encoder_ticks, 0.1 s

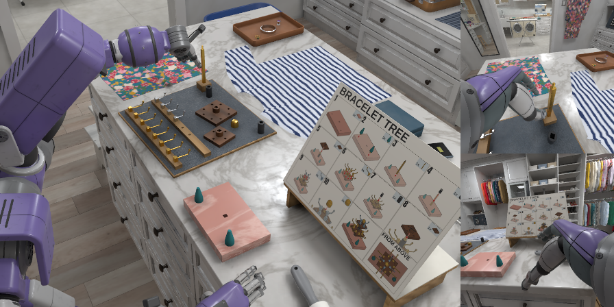R joints 19 65 9 120 -77 34 -173, 474 -220 1041, 20 74 -64, 91 11 41, 96, tips 15 -12 123, 21 106 124, 4 106 125, -13 107 122. L joints 102 78 -72 69 41 -79 120, 493 710 1029, 46 22 -86, 43 -90 0, 23, tips 15 -20 124, 15 -74 126, 6 -43 74, -10 -40 66. Torso joints 429. Base. Camera 388 -826 1904, 11 76 -64, 99 -15 0
2259,2787,2148,3414,1176,2432,81,96,15,-12,123,21,106,124,4,106,125,-13,107,122,3206,2933,1227,2832,2515,1153,3418,23,15,-20,124,15,-74,126,6,-43,74,-10,-40,66,429,0,0,2048

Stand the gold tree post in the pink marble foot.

2260,2787,2147,3413,1176,2432,81,96,15,-12,123,21,106,124,4,106,125,-13,107,122,3204,2927,1226,2823,2515,1161,3415,21,15,-23,124,15,-71,126,6,-43,74,-10,-40,66,429,0,0,2048
